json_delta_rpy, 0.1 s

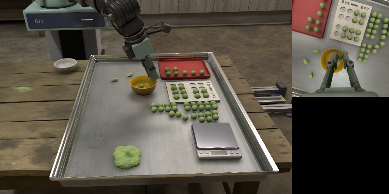R 575 389 77, -11 35 -93, 95 31 0, 16. Camera 1375 340 494, -85 3 -53, 4 100 -2

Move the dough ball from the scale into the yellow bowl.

{"arm": {"position": {"x": -3.0, "y": -2.0, "z": -2.7}, "rotation": {"roll": 0.0, "pitch": 0.0, "yaw": -0.6}, "grip": 0.14}}
